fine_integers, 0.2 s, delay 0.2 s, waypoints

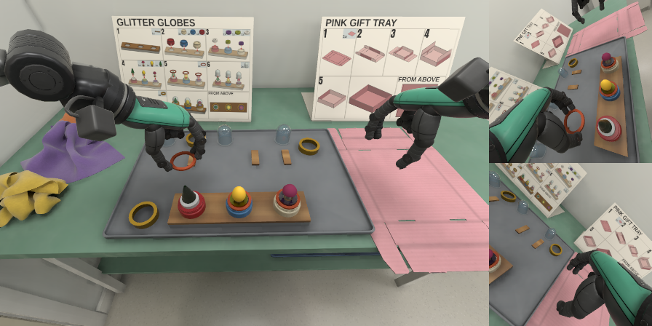R 452 -260 164, -1 1 -100, 98 19 0, 61, tips 15 9 124, 24 85 125, 6 85 126, -10 40 66, -21 39 59. L 453 120 133, 0 -1 -100, -61 79 0, 42, tips 15 -19 124, 24 -76 125, 6 -75 125, -10 -42 56, -22 -41 51. Base. Head 0 35. Camera 179 0 417, 68 0 -74, 0 -100 0
45188,-26028,16442,-19962,-24145,-41,6104,1456,862,12420,2419,8472,12514,641,8461,12553,-977,3984,6576,-2143,3889,5919,45304,11958,13284,10132,-29672,78,4198,1500,-1875,12420,2387,-7613,12509,592,-7533,12506,-1039,-4202,5589,-2182,-4139,5086,0,0,0,-19,6120

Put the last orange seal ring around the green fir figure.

45243,-26028,16464,-20064,-24098,41,6126,1460,872,12422,2417,8402,12510,640,8480,12556,-980,3958,6513,-2118,3892,5932,40532,11064,12145,10848,-29241,-10,2752,1549,-2902,12279,2278,-7130,12487,597,-7075,12354,-1063,-4226,5573,-2135,-4139,5072,1,28,4,-43,6135
